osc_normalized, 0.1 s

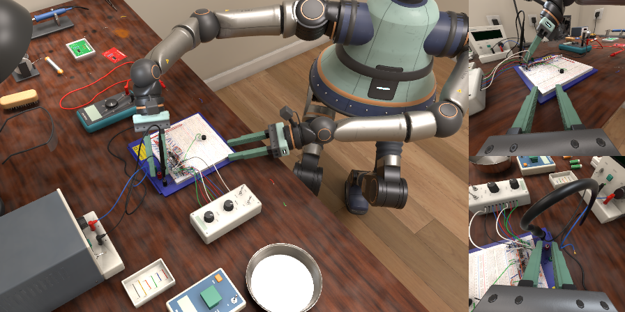R 528 -538 34, 62 24 -75, 36 -93 0, 18. L 417 -379 20, 22 -93 -28, -97 -23 0, 36. Camera 1093 -276 817, -63 -9 -77, -17 98 2

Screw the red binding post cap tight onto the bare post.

[0.004, -0.003, 0.006, 0.002, 0.001, 0.177, 0.54, 0.000, 0.000, 0.000, 0.000, 0.000, 0.000, 0.10]
